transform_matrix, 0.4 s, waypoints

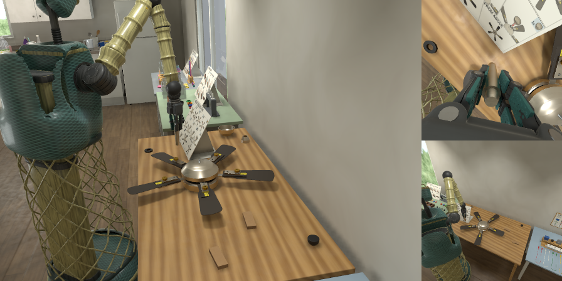R 423 -402 985, 0 1 -100, -28 -96 -1, 23. Base. Camera -1207 -1509 1708, 81 44 -39, 46 -89 -4
matrix: 0.959 -0.285 0.004 0.423 -0.285 -0.959 0.012 -0.402 0.000 -0.013 -1.000 0.985; gripper: 0.023
base: 0.000 0.000 0.000

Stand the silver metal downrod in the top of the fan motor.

matrix: 1.000 0.027 -0.003 0.337 0.027 -1.000 0.003 -0.519 -0.002 -0.003 -1.000 1.012; gripper: 0.013
